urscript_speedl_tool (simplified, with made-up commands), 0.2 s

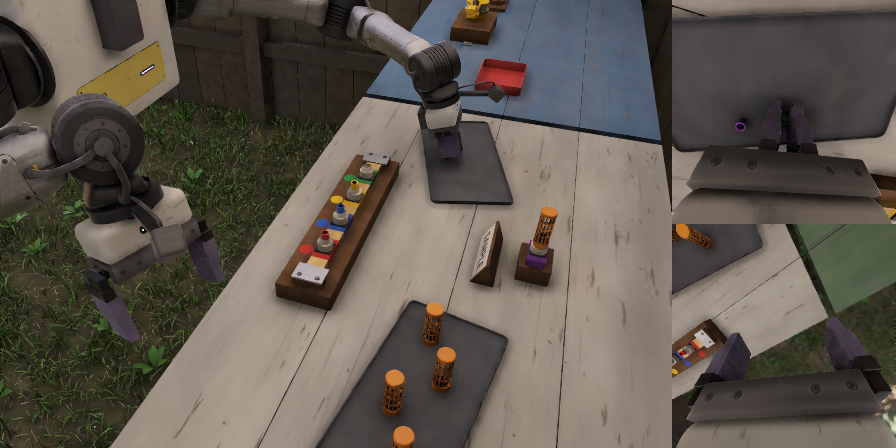R -173 424 406, 23 95 -20, -66 0 -75, 94. L 228 599 976, 29 95 -8, -27 0 -96, 11. Camera 628, 0 63 78, 100 0 0

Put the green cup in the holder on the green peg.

right: speedl(in_tool([0.000, 0.000, 0.000, 0.00, 0.00, 0.00]), a=5)
right: rq_move(0)
left: speedl(in_tool([-0.006, 0.034, -0.081, -0.01, 0.00, 0.02]), a=5)
left: rq_move(232)
